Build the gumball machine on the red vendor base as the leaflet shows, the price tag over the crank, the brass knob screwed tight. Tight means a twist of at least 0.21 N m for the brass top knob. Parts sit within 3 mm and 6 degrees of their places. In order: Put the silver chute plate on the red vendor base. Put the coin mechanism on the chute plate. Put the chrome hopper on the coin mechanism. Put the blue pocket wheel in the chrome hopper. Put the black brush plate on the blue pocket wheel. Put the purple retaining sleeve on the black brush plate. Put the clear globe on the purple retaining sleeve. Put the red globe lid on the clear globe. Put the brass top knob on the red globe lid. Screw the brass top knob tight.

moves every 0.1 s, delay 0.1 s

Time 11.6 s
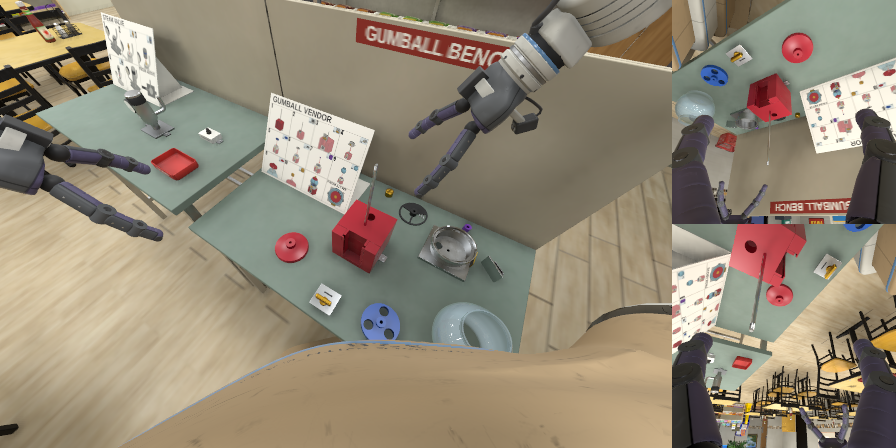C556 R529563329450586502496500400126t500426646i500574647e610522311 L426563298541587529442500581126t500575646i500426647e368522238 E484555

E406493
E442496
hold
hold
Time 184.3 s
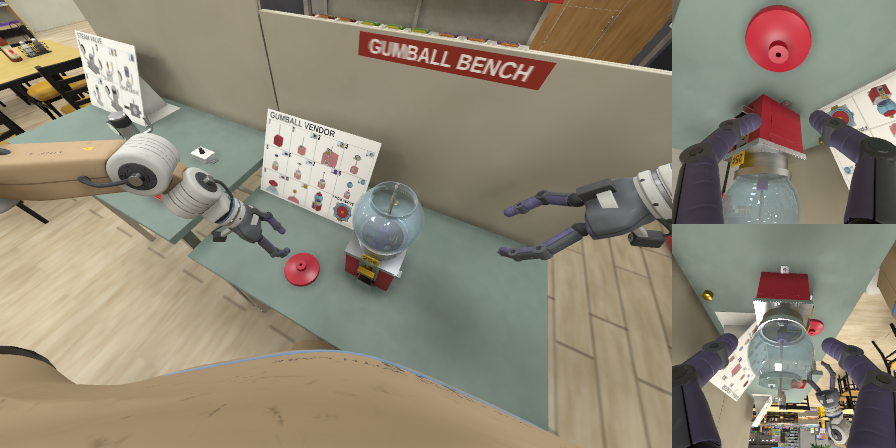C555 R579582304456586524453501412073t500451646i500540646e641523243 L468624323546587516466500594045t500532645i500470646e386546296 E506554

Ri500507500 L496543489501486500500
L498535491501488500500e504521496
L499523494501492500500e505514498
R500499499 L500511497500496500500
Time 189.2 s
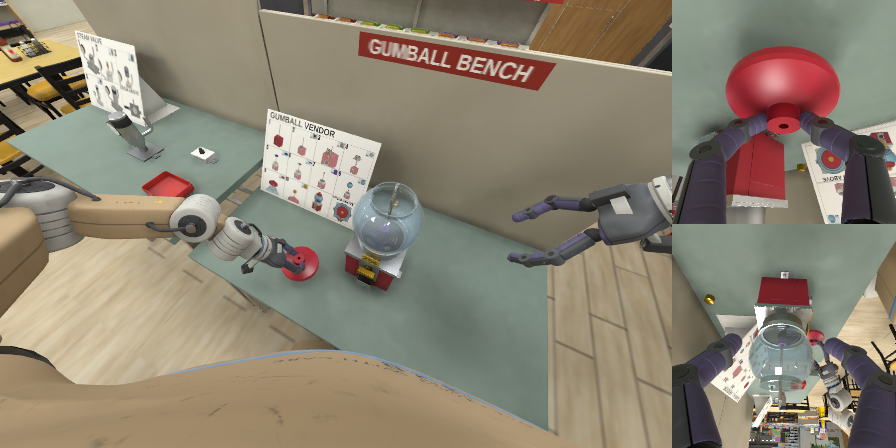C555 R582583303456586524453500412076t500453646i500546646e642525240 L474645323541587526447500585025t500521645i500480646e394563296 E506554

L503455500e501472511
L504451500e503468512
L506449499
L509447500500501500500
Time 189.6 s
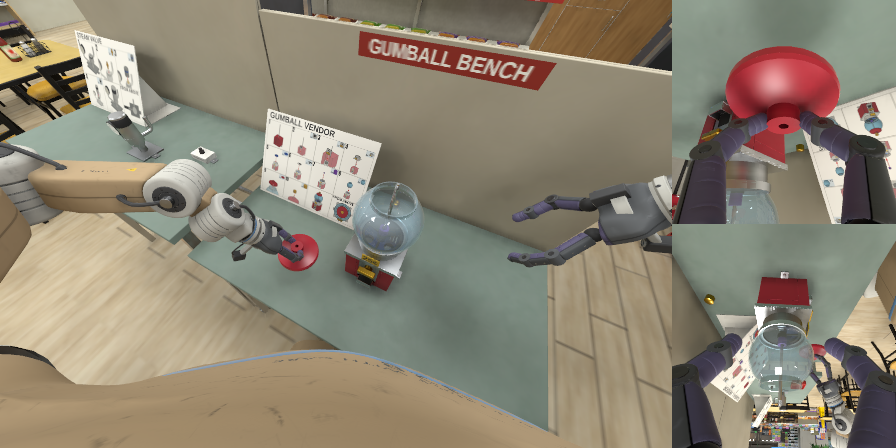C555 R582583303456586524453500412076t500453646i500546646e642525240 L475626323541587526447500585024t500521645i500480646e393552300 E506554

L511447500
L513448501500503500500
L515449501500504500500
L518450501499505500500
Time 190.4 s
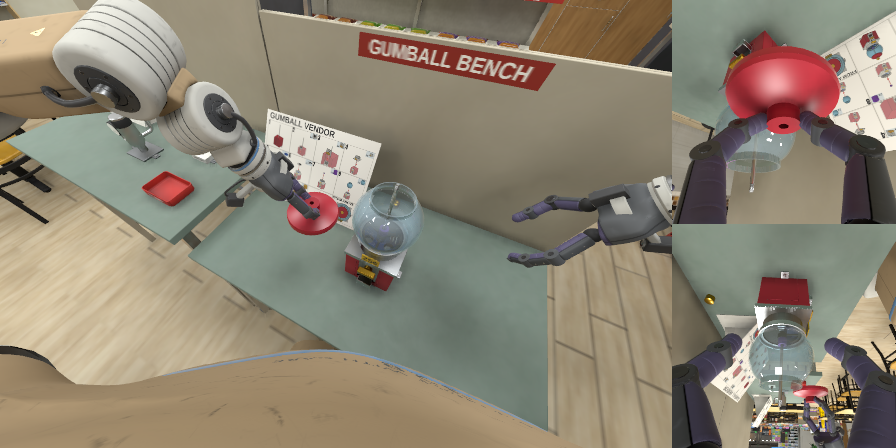C555 R582583303456586524453500412076t500453646i500546646e642525240 L490585324544587522456500590024t500521645i500480646e405524307 E506554

L534459503500505500500
L537464503500505499500e535471499
L540468503500504499500e538471496
L543474504501504499500
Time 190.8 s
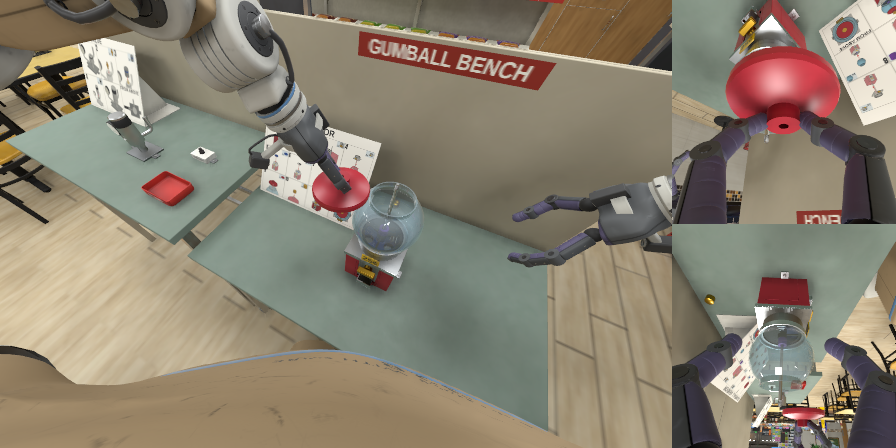C555 R582583303456586524453500412076t500453646i500546646e642525240 L506569326545587518463500593024t500521645i500480646e419512307 E506554

L545481504501505499500
L542491505501504499500
L537501505501504499500
L526508503
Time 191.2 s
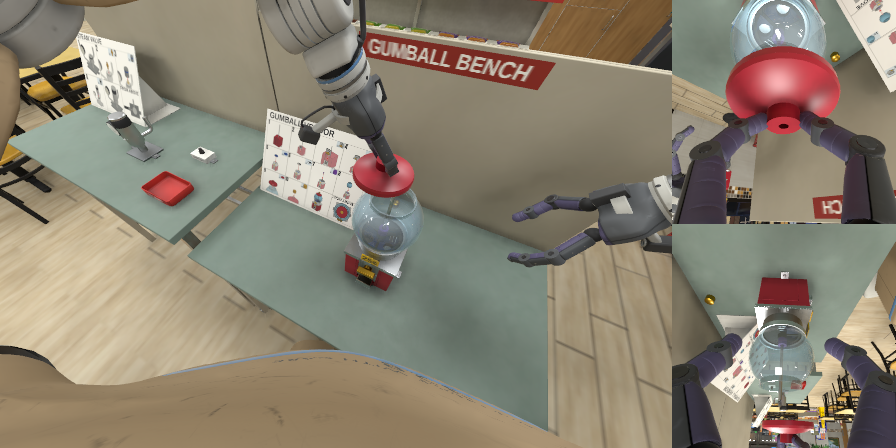C555 R581583303456586524453500412076t500453646i500546646e642525240 L525563328546587515469500595024t500521645i500480646e437505306 E506554

L514511501501502499500
L505507500
L500502500
hold
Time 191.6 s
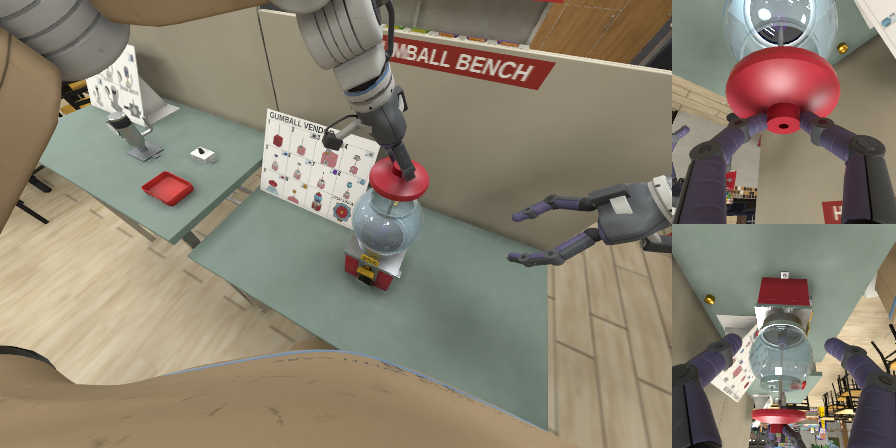C555 R581583302456586524453500412076t500453646i500546646e642525240 L531567329547587514472500596024t500521645i500480646e445508306 E506554

hold
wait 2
L498498498
L497498498
hold
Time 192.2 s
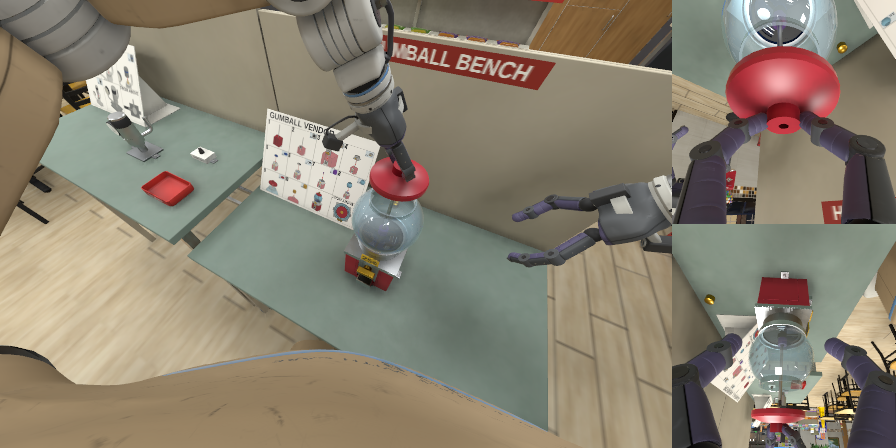C555 R581583302456586524453500412076t500453646i500546646e642525240 L531567329547587515471500596024t500521645i500480646e444508306 E506554

hold
hold
L499505497499500500500
L499511496
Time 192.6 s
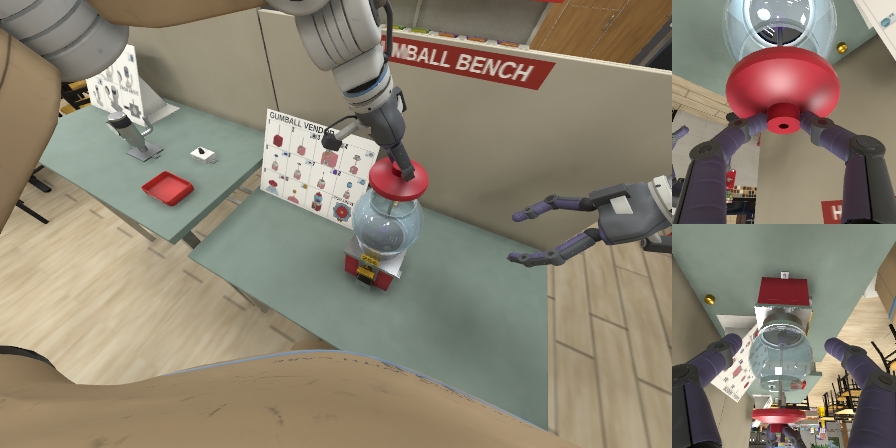C555 R581583302456586524453500412076t500453646i500546646e642525240 L530567329547587514471500596024t500521645i500480646e444508306 E506554

L499512497
L499510498
L498509499
L498509499
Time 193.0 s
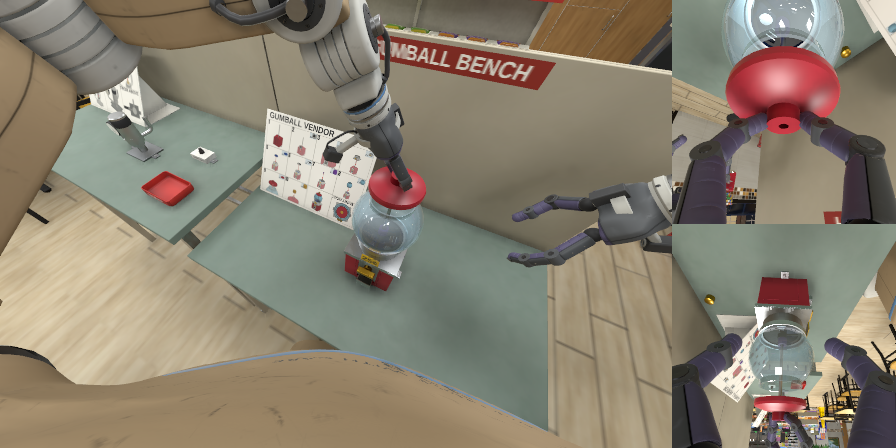C555 R581583302456586524453500412076t500453646i500546646e642525240 L531573329547587514471500596024t500521645i500480646e444511307 E506554

L498511499
L498514498
L499512498
L498510498
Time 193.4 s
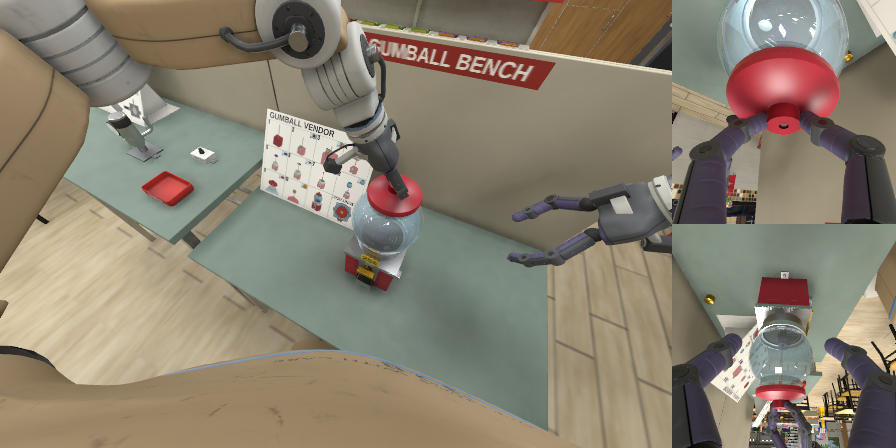C555 R581583302456586524453500412076t500453646i500546646e642525240 L531579329547587514471500596024t500521645i500480646e444514308 E506554

L498508498
L498507499
hold
L498502498
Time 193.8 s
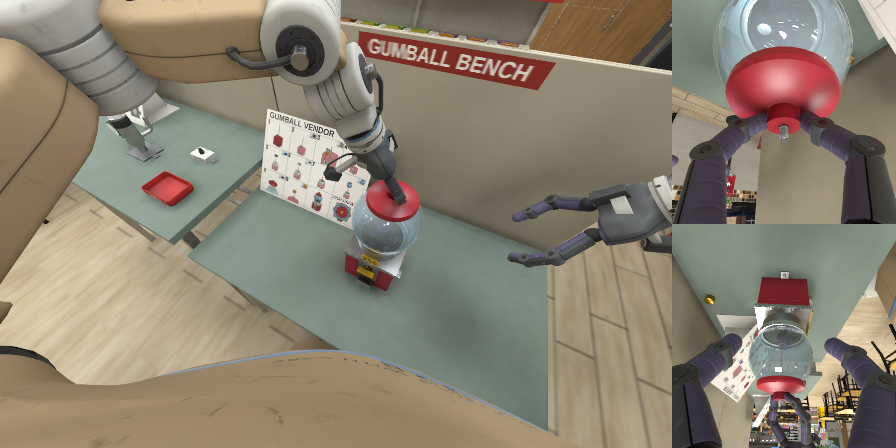C555 R581583302456586524453500412076t500453646i500546646e642525240 L531582329548587514471500596024t500521645i500480646e444517309 E506554

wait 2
Lt500492497i500512496
Lt500501500i500501500
Lt500502500i500498500
Lt500504500i500496500
Lt500508500i500491500
Lt500510501i500489501
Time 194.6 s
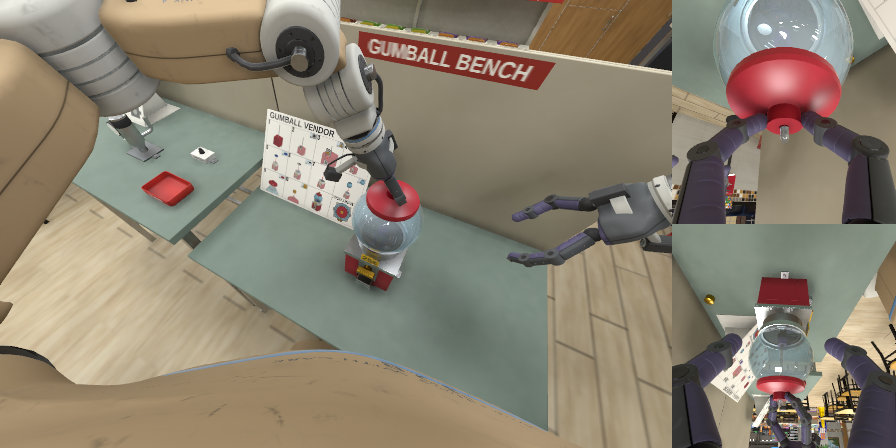C555 R581583303456586524453500412076t500453646i500546646e642525240 L531582329548587514471500596029t500524645i500478645e444517310 E506554

Lt500510501i500488502
Lt500507501i500490502
L494495497t500503500i500492501
L486486495t500498500i500494501
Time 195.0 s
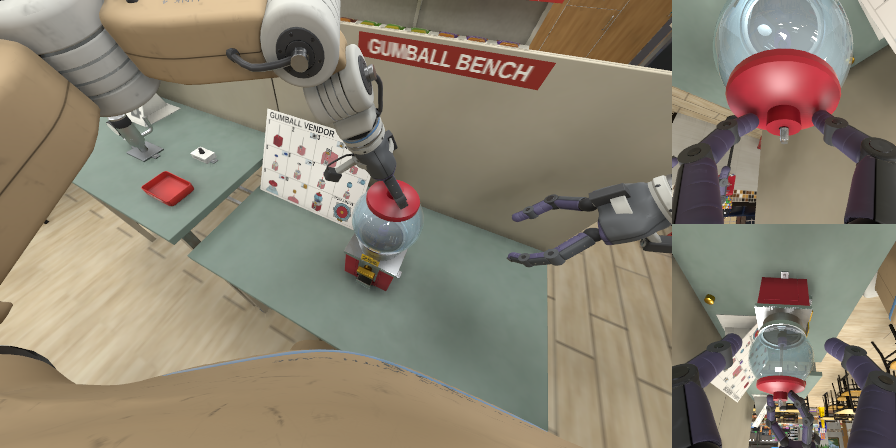C555 R581583303456586524453500412076t500453646i500546646e642525240 L530582329547587514471501596050t500535646i500468647e444517309 E506554

L480479494i500499500
L479478493t500497500i500504500e483484497
L484483494e489488497
Li500504500e497494498
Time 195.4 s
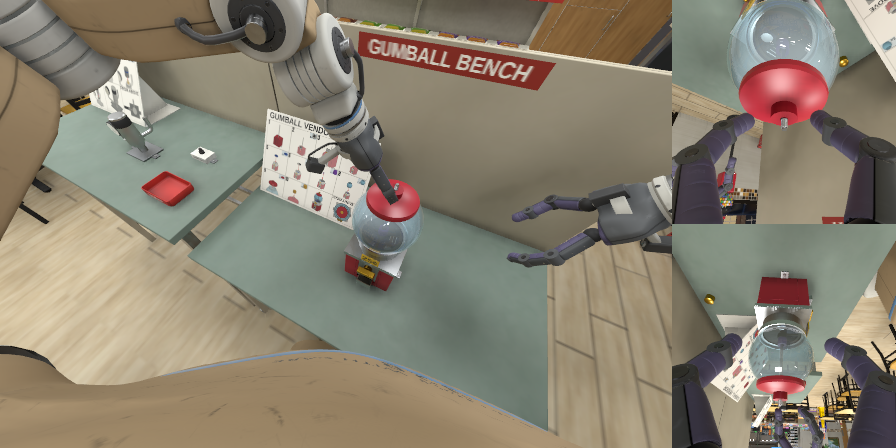C555 R581583303456586524453500412076t500453646i500546646e642525240 L523575326547587514471500596050t500532646i500466647e437513309 E506554

L498497499
hold
hold
R498486499
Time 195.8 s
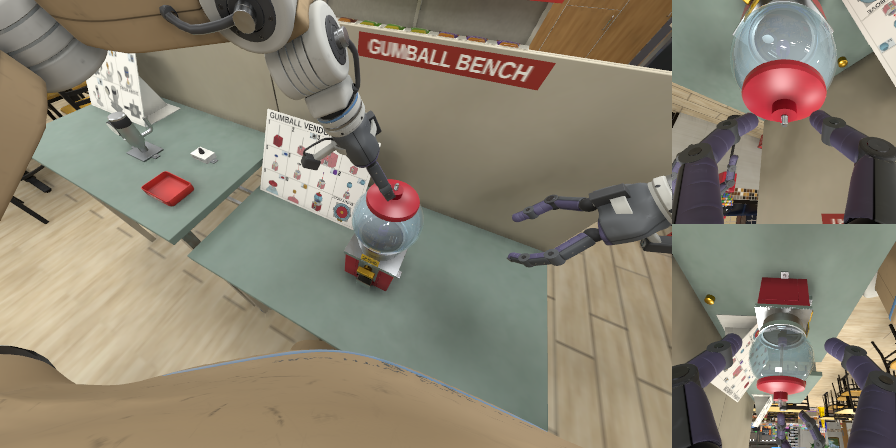C555 R581583303456586524453500412076t500453646i500546646e642525240 L522574326547587514471500596047t500532646i500468647e435511308 E506554

R499475499
R499472499
R498476499
R498485499
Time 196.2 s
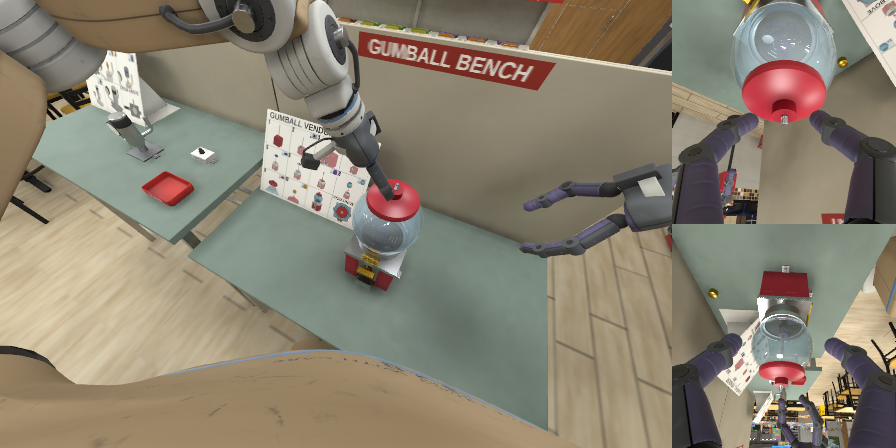C555 R582574303456586524453501412077t500453646i500546646e641522240 L522574326547587514471500596047t500532646i500468647e435511308 E506554

hold
hold
hold
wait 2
R497499499
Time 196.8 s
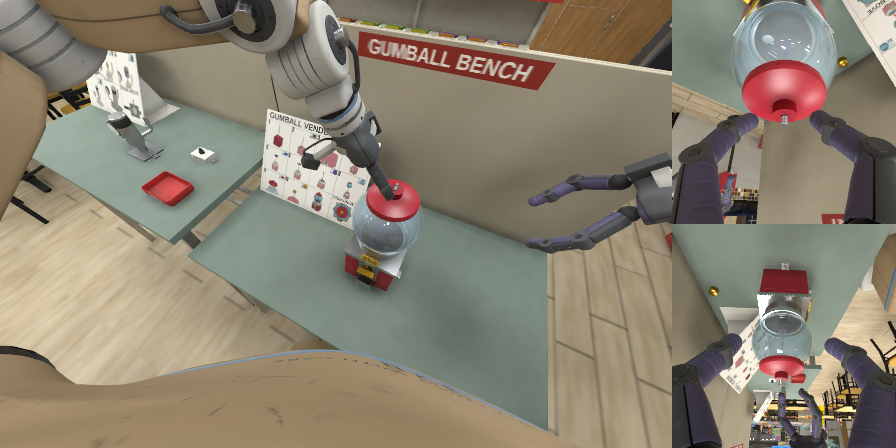C555 R581572303456586524453500412077t500453646i500546646e641521240 L522574326547587514471500596047t500532646i500468647e435511308 E506554

hold
hold
hold
B500500504
B499500515
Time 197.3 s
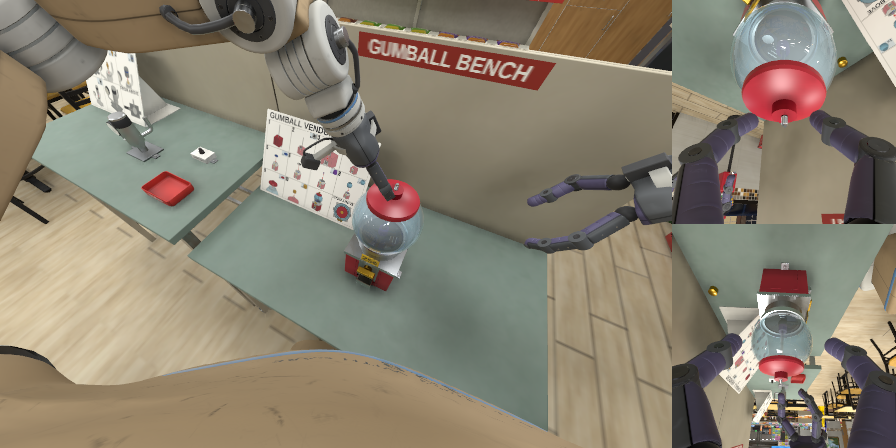C555 R581572303456586524453500412077t500453646i500546646e641521241 L522574326547587514471500596047t500532646i500468647e435511308 E506554

B499499531
B499499547
B498499558
B498499566
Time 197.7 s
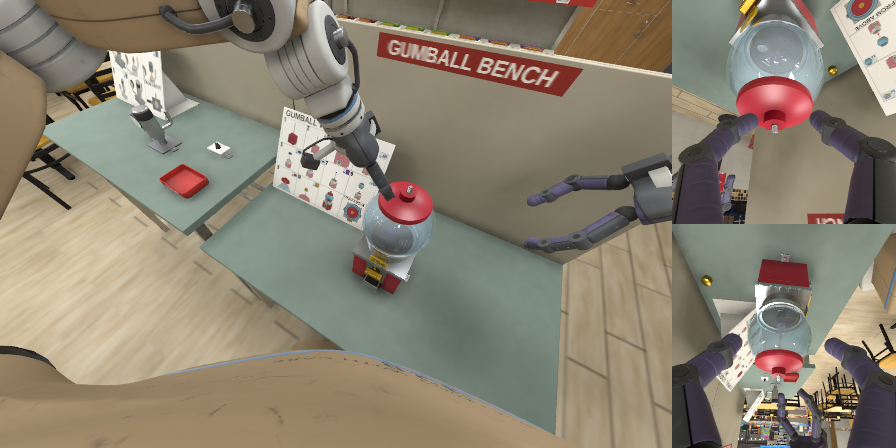C555 R581572303456586524453500412077t500453646i500546646e641521241 L522574326547587514471500596047t500532646i500468647e435511308 E506554

B498499569
B498500567
B498500563
B498499552
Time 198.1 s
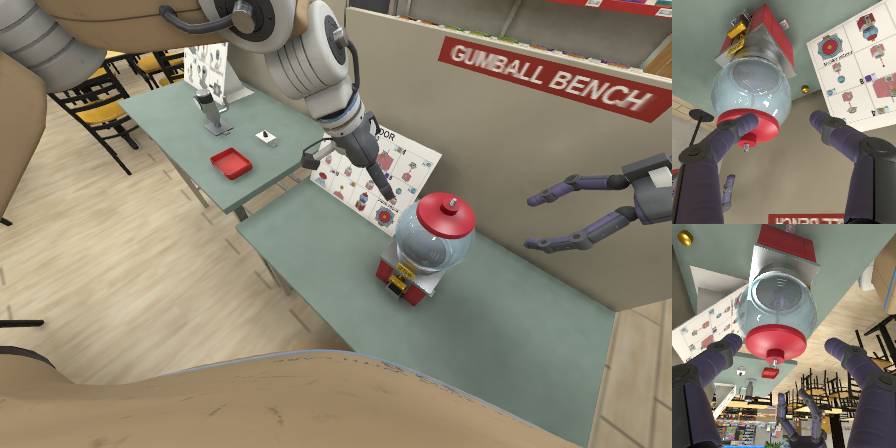C555 R581572303456586524453500412077t500453646i500546646e641520241 L522574326547587514471500596047t500532646i500468647e435511308 E506554

B498499538
B499500521
hold
hold
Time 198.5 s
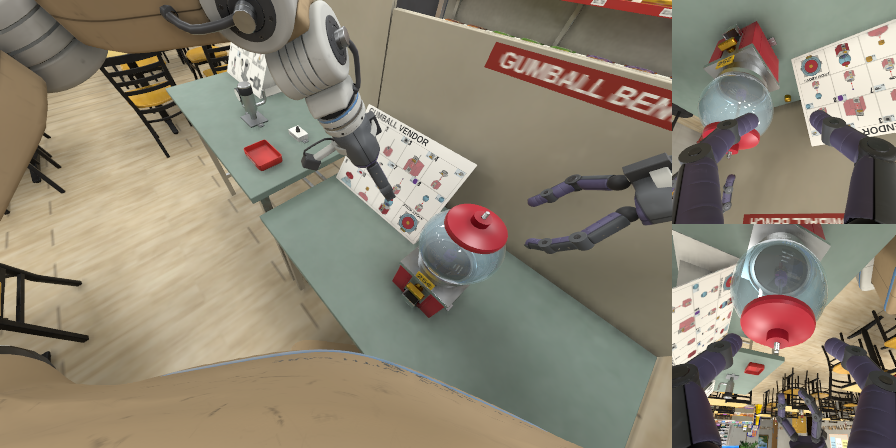C555 R581572303456586524453500412077t500453646i500546646e641521240 L523574326547587514471500596047t500532646i500468647e436511308 E506554

hold
B500500500 E492500
E468500
E435500
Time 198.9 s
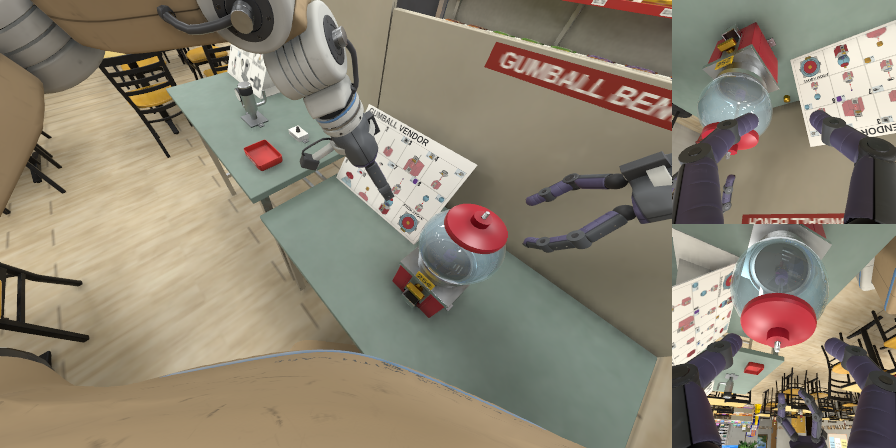C555 R580572304455586523454500411077t500453646i500546646e641521243 L521574327547587515470500595047t500532646i500468647e434511307 E506554

E403500
E382500
E378500
E392500
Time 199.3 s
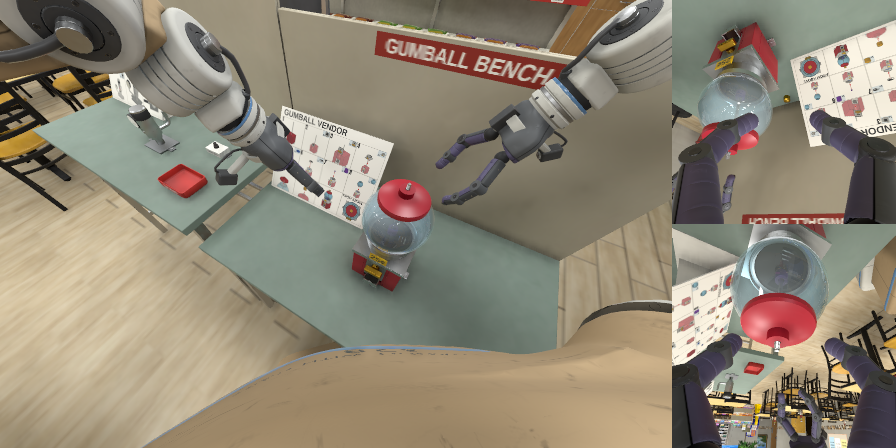C555 R545572329450586504493500400077t500453646i500546646e625521296 L482574326538587532435500576047t500532646i500468647e410511274 E482554

E423500
hold
hold
hold
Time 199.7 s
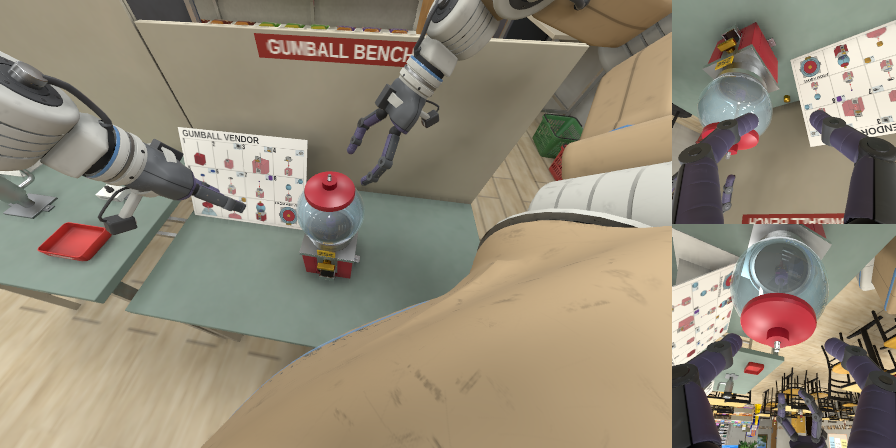C555 R512572337451586488525500403077t500453646i500546646e598521332 L453574315525587542414500551047t500532646i500468647e401511243 E464554

hold
hold
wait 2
R500489503500504500500t500512499i500488500
R500480509500508500500
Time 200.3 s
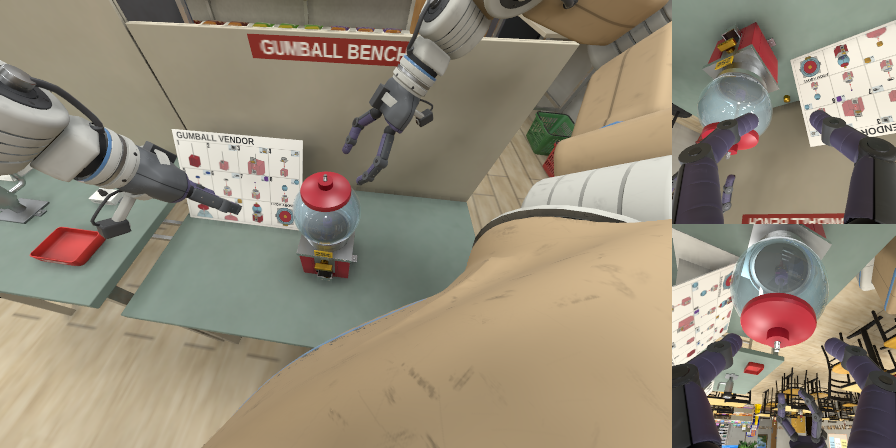C555 R511572337451586487526500403077t500453646i500546646e597521333 L452574314525587542413500550047t500532646i500468647e401511242 E463554

R498478522500512500500t500511500i500488500
R496482535500516499500t500503500i500495500
R495494543499518499500t500508499i500487498
R494507545500518499500t500503499i500495499
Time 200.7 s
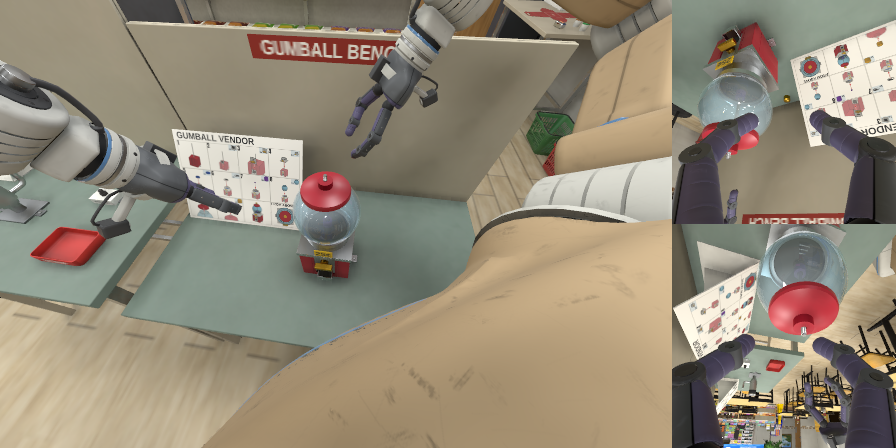C555 R510564348450586495509500400052t500465646i500534647e594517334 L452574314525587542413500550047t500532646i500468647e401511242 E463554

R494519544500519500500t500509499i500488498
R495526540501519500500t500498501i500505501
R495533535501519499500t500497501e489508508
R495538531501519499500e489509508
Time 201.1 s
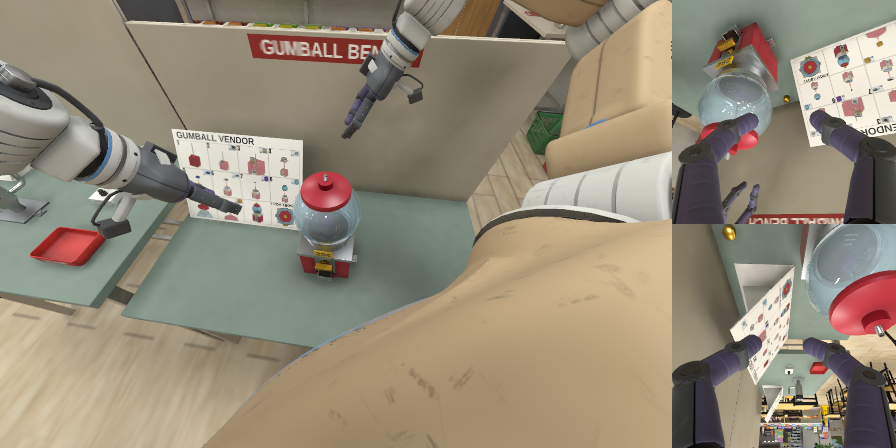C555 R508571367451587507483498401037t500472645i500525645e589518337 L452574314525587542413500550047t500532646i500468647e401511241 E463554

R495541527501519500500
R496544524501519500500
R496547521500519500500
R496548517500519499500
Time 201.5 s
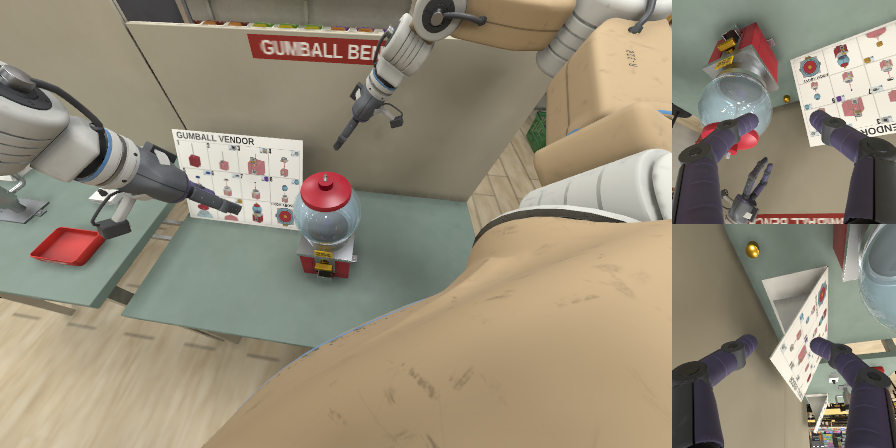C555 R506589380456588519457498410048t500467646i500532646e584523341 L452574314525587542413500550047t500532646i500468647e401511241 E463554

R496548514501519499500
R497549512501519499500e478519509
R497550510501519500500e477520508
R497551509501519500500
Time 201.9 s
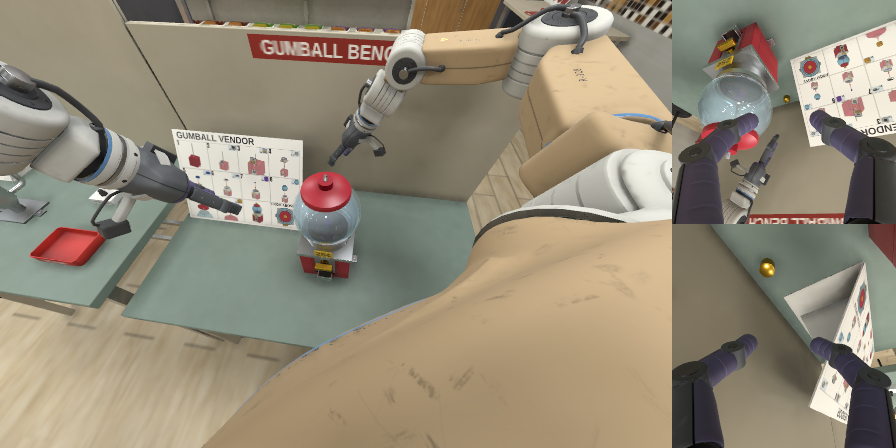C555 R504610387464589529434498425049t500467646i500532646e577531344 L452574314525587542413500550047t500532646i500468647e401511241 E463554

R497551507501519499500
R497549506501519499500
R497546504501517499500
R498541502500515499500
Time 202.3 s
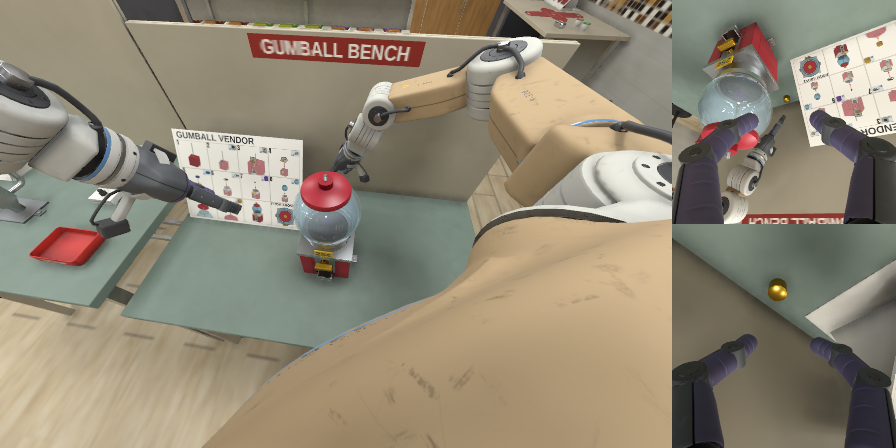C555 R503632392475589538416499446049t500467646i500532646e565541347 L452573314525587542413500550047t500532646i500468647e401511241 E463554

R499531501500512500500
R499521500501508500500
R499510498501504500500
hold
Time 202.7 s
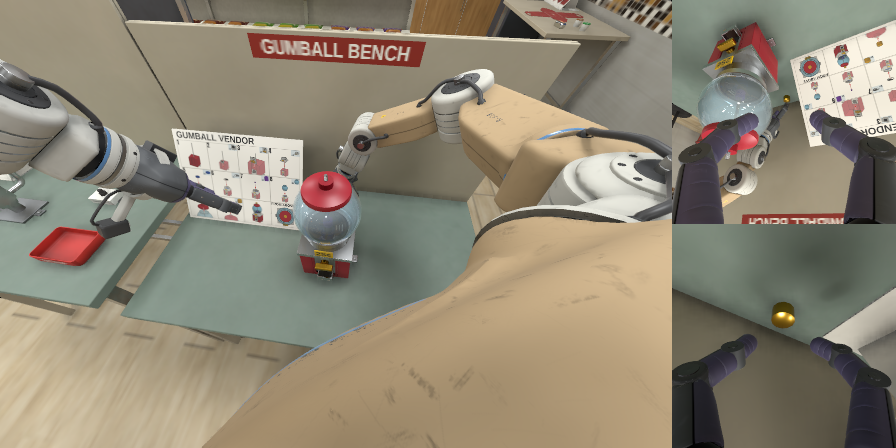C555 R503646394483589542408500461049t500467646i500532646e557551346 L452573314525587542413500550047t500532646i500468647e401511241 E463554

R500499498
hold
R500500500
R498508504
